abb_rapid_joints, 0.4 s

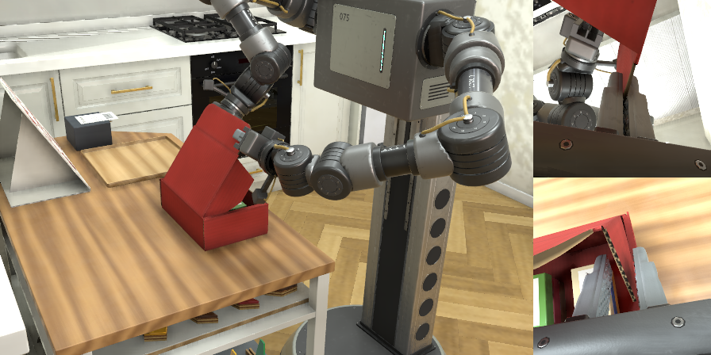R joints 112 -8 -137 131 -77 -45 58, 513 -126 136, 74 -4 -67, -7 -100 -2, 22. L joints 73 46 -98 103 6 35 35, 506 60 226, -4 -100 0, 82 -3 58, 2. Torso joints 781. Base. Camera 1123 1066 657, -51 -76 -41, -83 56 1
T_ROB_R: MoveAbsJ [111.6,-7.7,-136.5,130.6,-76.6,-45.0,57.7], vmax, fine, tool0;
T_ROB_R: g_MoveTo 22.1;
T_ROB_L: MoveAbsJ [73.0,45.7,-98.4,103.1,6.0,35.1,34.9], vmax, fine, tool0;
T_ROB_L: g_MoveTo 2.1;
Set_torso [781.0];
Set_base [0.0,0.0,0.0];

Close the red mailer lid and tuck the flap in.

T_ROB_R: MoveAbsJ [120.3,-4.3,-135.3,139.4,-69.1,-40.4,55.1], vmax, fine, tool0;
T_ROB_R: g_MoveTo 25.0;
T_ROB_L: MoveAbsJ [72.9,45.5,-98.4,102.9,6.0,34.9,35.2], vmax, fine, tool0;
T_ROB_L: g_MoveTo 0.1;
